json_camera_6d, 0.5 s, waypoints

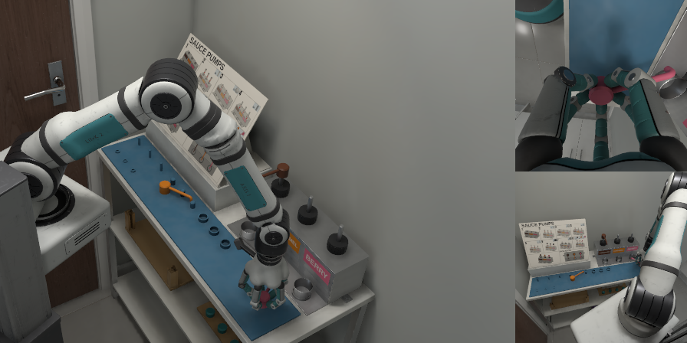R 14 314 1589, -9 76 64, 99 16 -6, 27, tips 0 -21 145, 20 -7 145, 13 17 145, -12 18 145, -20 -7 145. Base. Camera 1330, 9 -76 -64
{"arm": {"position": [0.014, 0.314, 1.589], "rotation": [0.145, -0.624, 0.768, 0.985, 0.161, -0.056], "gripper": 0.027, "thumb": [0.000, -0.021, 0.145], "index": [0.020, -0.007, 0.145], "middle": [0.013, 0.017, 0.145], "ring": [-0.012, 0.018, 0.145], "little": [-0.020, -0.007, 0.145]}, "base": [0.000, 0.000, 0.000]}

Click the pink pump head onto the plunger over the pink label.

{"arm": {"position": [0.054, 0.263, 1.579], "rotation": [-0.409, -0.612, 0.677, 0.908, -0.199, 0.369], "gripper": 0.012, "thumb": [0.000, 0.007, 0.125], "index": [-0.018, 0.005, 0.113], "middle": [-0.011, -0.016, 0.113], "ring": [0.011, -0.016, 0.112], "little": [0.018, 0.006, 0.112]}, "base": [0.000, 0.000, 0.000]}
